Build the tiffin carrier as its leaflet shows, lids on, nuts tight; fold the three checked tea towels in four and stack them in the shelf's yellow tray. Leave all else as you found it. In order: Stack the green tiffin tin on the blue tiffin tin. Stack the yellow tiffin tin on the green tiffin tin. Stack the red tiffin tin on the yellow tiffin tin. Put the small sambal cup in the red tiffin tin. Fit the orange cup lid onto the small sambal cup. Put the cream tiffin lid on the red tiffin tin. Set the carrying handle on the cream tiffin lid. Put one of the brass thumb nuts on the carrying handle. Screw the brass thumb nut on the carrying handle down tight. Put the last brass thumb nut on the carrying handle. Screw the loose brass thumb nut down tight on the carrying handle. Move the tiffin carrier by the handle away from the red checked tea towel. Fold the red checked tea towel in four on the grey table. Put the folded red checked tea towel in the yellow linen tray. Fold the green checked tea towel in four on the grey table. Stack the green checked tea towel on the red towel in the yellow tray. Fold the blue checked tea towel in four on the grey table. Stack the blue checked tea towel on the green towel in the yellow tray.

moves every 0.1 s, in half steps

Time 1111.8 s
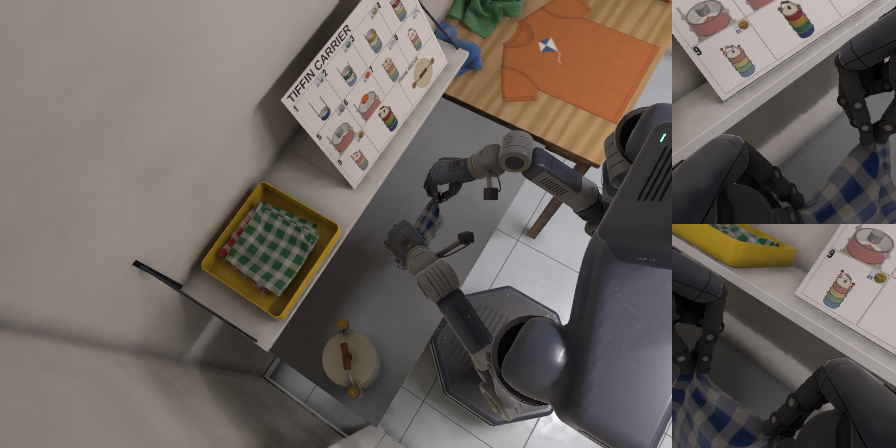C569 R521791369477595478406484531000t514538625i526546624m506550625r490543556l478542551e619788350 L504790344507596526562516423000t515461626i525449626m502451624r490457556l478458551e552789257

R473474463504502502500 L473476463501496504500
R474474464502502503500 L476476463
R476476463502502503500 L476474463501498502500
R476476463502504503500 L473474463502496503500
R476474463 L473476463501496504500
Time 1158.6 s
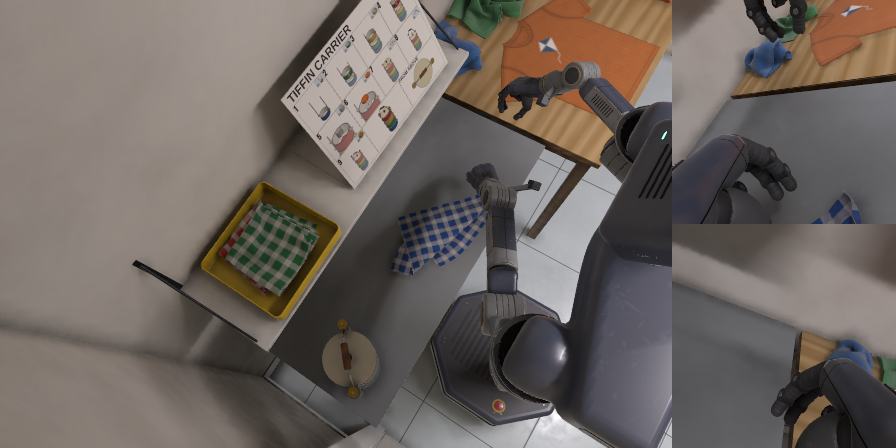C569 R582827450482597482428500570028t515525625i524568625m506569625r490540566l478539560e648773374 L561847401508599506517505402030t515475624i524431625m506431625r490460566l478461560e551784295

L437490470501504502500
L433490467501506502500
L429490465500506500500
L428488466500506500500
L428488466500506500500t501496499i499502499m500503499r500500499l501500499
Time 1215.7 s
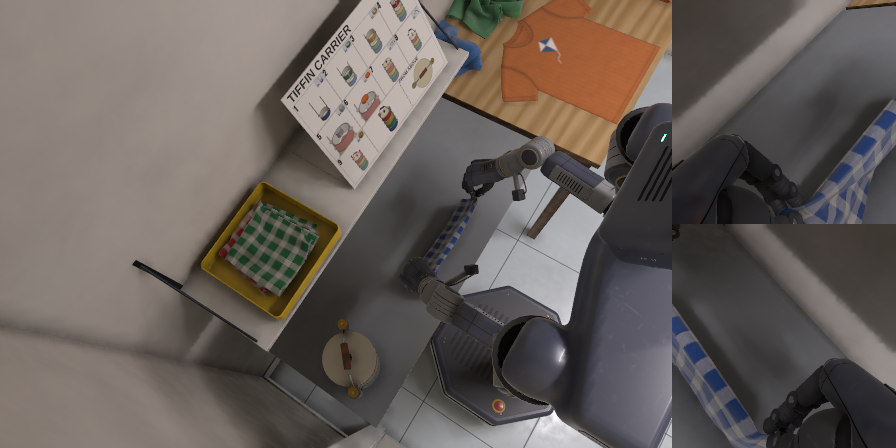C569 R553835391498600491402499518000t515539626i525549625m507551626r490543556l478542551e636782341 L513835332510599507558500419000t516463624i525450625m506450624r490457556l478458551e583780260

R505488497501498502500 L504488495503502501500
R508476495502496503500 L506476494504502502500
R510466493502496506500 L509466492505504504500
R513460491500494507500 L511460491508506504500
R514456493501494509500 L511458491509506503500
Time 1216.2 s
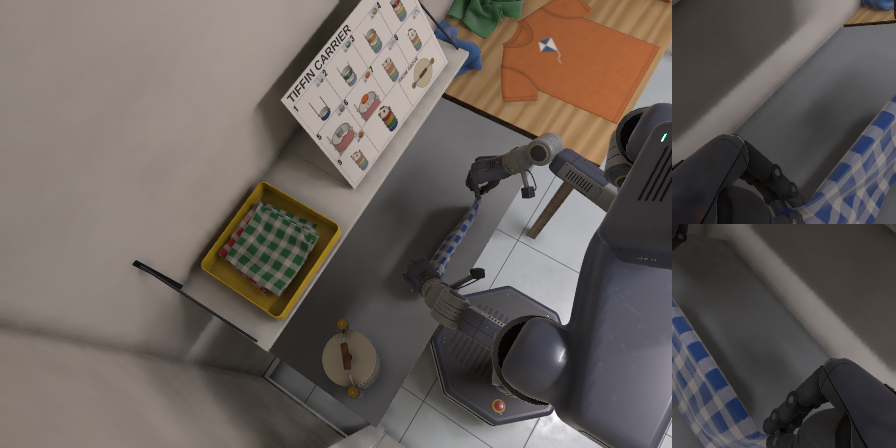C569 R555827389493599492401494514000t515539626i525549625m507551626r490543556l478542551e639781339 L515827331507599512555506417000t516463624i525450625m506450624r490457556l478458551e586778258

R514458493501494509500 L509458492508506502500
R510466493502496506500 L507466493507506503500
R507474496501496504500 L506474494504504502500
R505484497 L502486496
hold
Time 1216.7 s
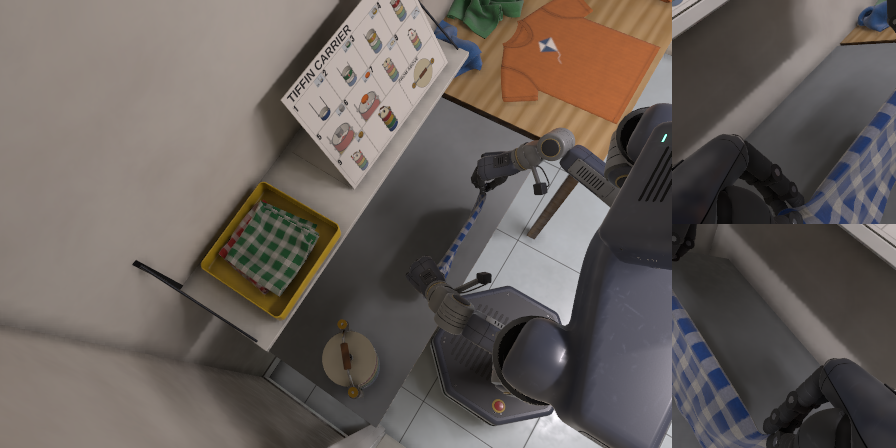C569 R556820388488599492401489511000t515539626i525549625m507551626r490543556l478542551e641779337 L517821330506599516552510415000t516463624i525450625m506450624r490457556l478458551e588776256

hold
hold
hold
hold
hold
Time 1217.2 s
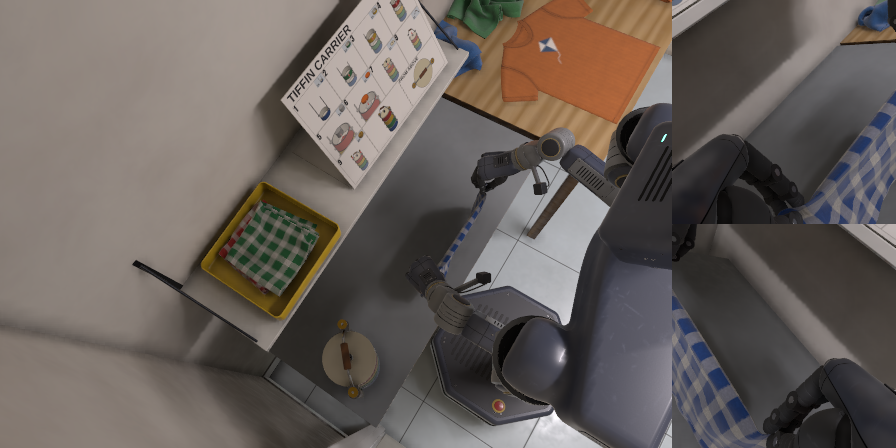C569 R556820388489599492401489511000t515539626i525549625m507551626r490543556l478542551e641779337 L517821330506599516552510415000t516463624i525450625m506450624r490457556l478458551e588776256

hold
hold
hold
hold
hold
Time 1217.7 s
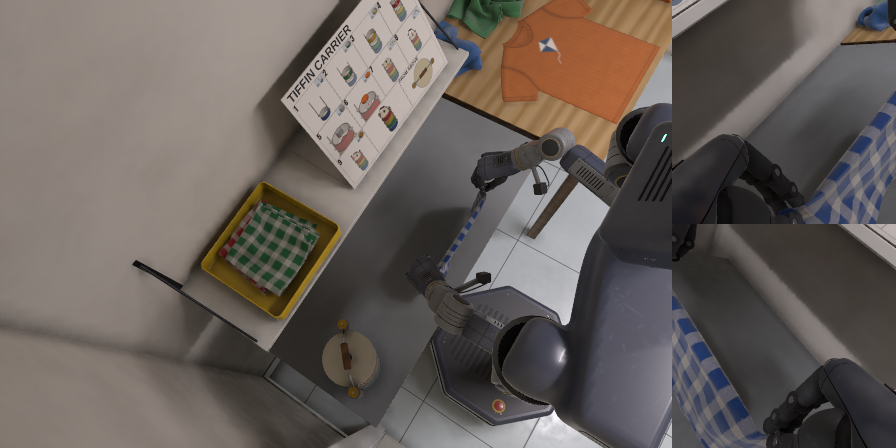C569 R556820388488599492401489511000t515539626i525549625m507551626r490543556l478542551e641779337 L517821330506599516552510415000t516463624i525450625m506450624r490457556l478458551e588776256

hold
hold
hold
hold
hold
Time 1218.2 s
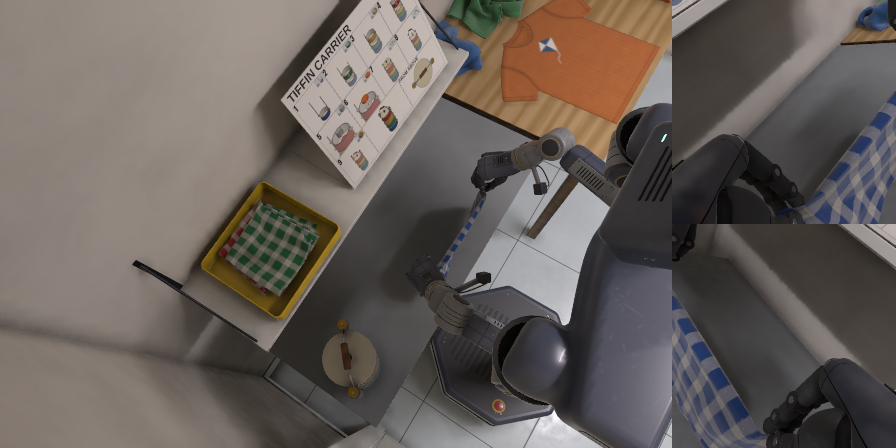C569 R556820388488599492401489511000t515539626i525549625m507551626r490543556l478542551e641779337 L517821330506599516552510415000t516463624i525450625m506450624r490457556l478458551e588776256

hold
hold
hold
hold
hold
hold
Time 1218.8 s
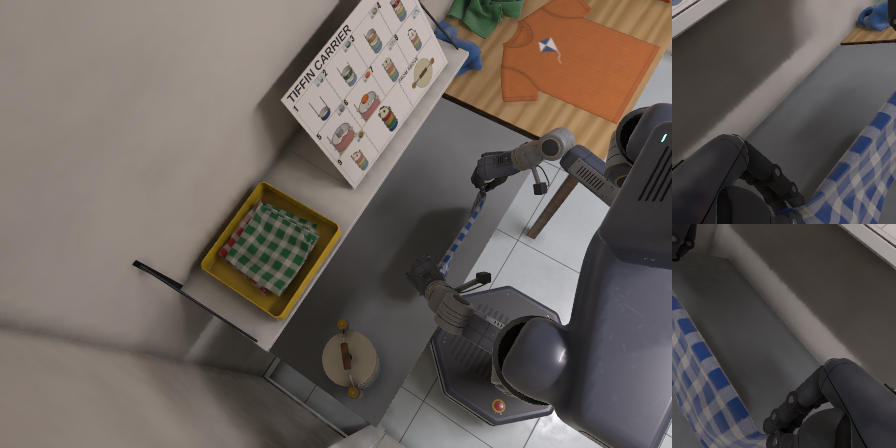C569 R556820388489599492401489511000t515539626i525549625m507551626r490543556l478542551e641779337 L517821330506599516552510415000t516463624i525450625m506450624r490457556l478458551e588776256

hold
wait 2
R512500492502498499500 L511500491500502500500
R523502485501494497500 L522502483497506499500e520486494
R535504477499490496500 L536502474496510498500e525480491
R543504471500488493500 L542504470495512496500
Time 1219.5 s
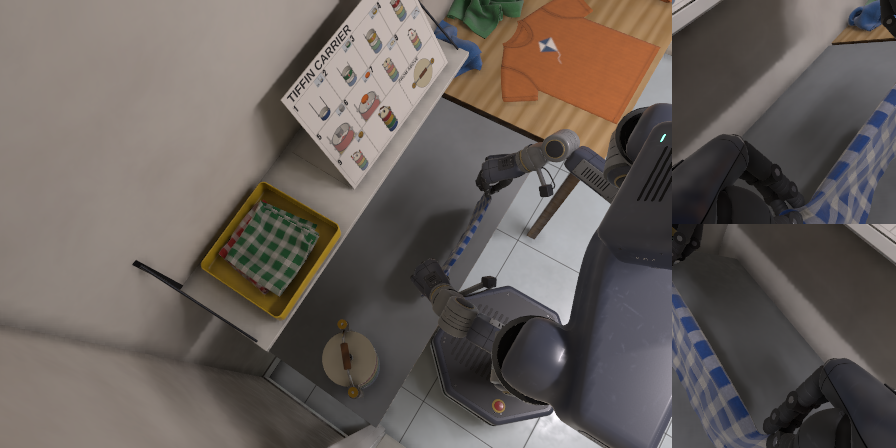C569 R561821385491599492401491507000t515539626i525549625m507551626r490543556l478542551e645776336 L521821327508599514549508413000t516463624i525450625m506450624r490457556l478458551e592773254

R548504468500486493500 L547504469493512497500
R549506465500486493500 L547506466493512497500
R547508466500486493500 L547508466493512497500
R546510468500486493500 L546510468493512497500
R542518473499488491500 L541518471492510496500
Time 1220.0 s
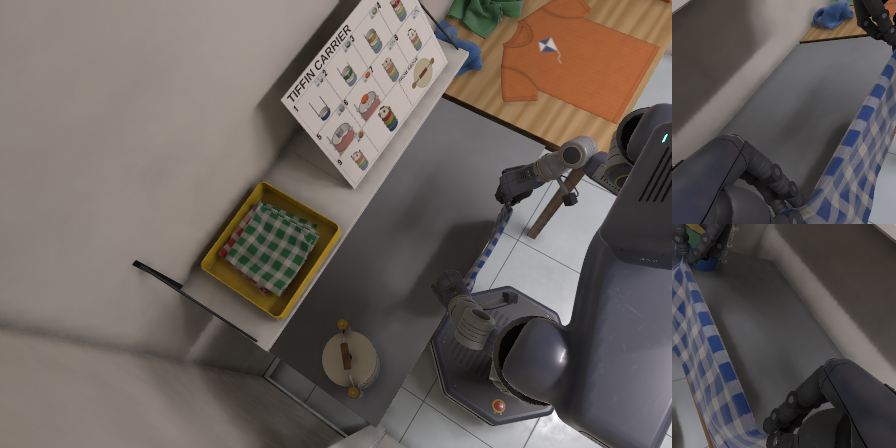C569 R573823376498600491400498495000t515539626i525549625m507551626r490543556l478542551e654768332 L534823319511599507539502408000t516463624i525450626m506450624r490457556l478458551e599765247

R535528477501492490500 L534528475492508496500
R526538481501494490500 L524538482491506497500
R516544487501498490500 L514544488491502497500e503500508
R507546496502500492500 L504546495492500496500
R497544502501502494500 L496546501493498497500
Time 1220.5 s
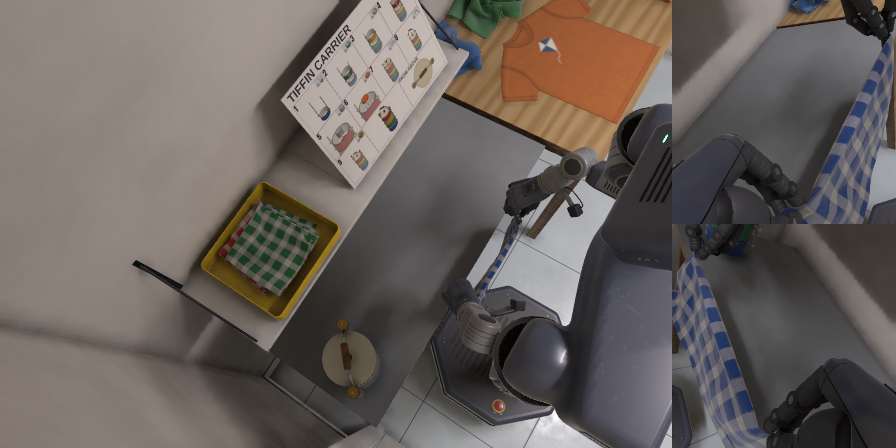C569 R580833372507599492401506491000t515539626i525550626m507551626r490543556l478542551e656765331 L540833315515599499536494407000t516463624i525449626m506450624r490457556l478458551e600764246

R485538510501504497500 L483538507497496499500
R476530518500506500500 L473530513501496502500
R471526521499508503500 L466526518504496502500
R469524523501508504500m498489494 L465524520504494502500
R469522523501508504500 L467522519504494502500
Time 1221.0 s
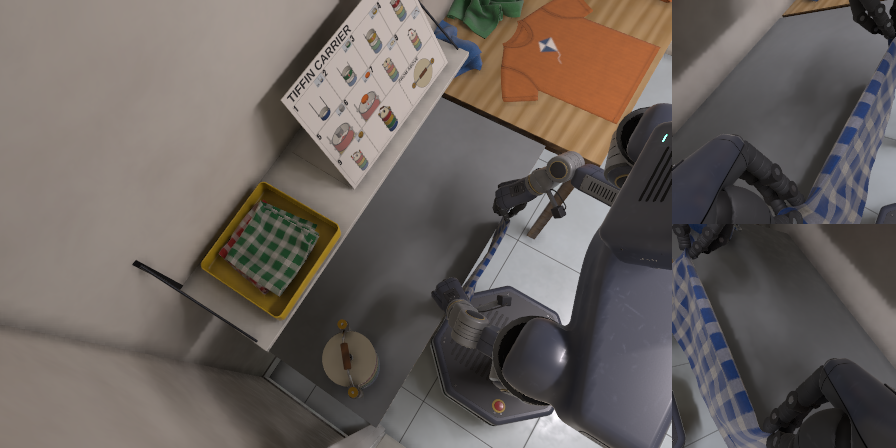C569 R573841376505599491400505497000t515539626i525550626m507551626r490543556l478542551e650772334 L534841319515599501540495408000t516463624i525449626m506450624r490457556l478458551e594770250

R469522523501508504500 L467522519504494502500
R469522523502508503500 L467522519504494502500
R469522523502506503500 L467522519504494502500
R468520521501506504500 L467520519504494502500
R468518521501508504500 L467520519503494501500
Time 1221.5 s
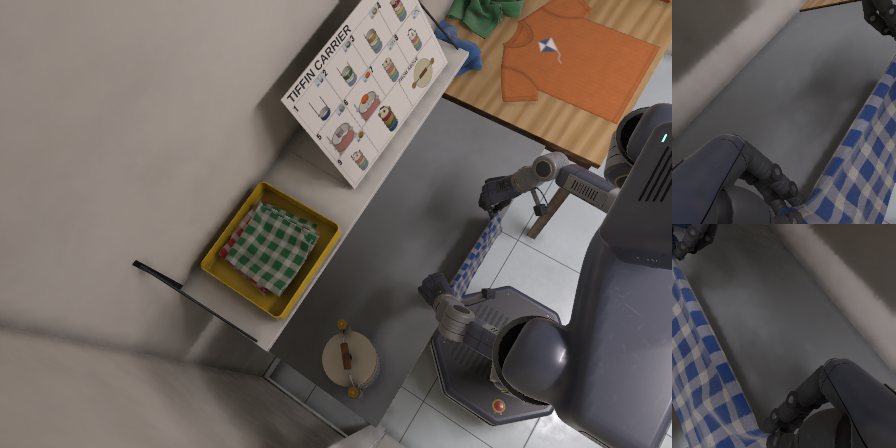C569 R565847382501600491400501504000t515539626i525549625m507551626r490543556l478542551e643778337 L525847325513599505545498411000t516463624i525449626m506450624r490457556l478458551e587776253

R468518521499508503500 L465518520503494501500e474518519
R468518521499508503500 L465518520504494502500e476516518
R469516523502508503500 L467516519504492502500
R471514521502506503500 L467516519502492503500
R470514520499506503500 L467514519502492503500
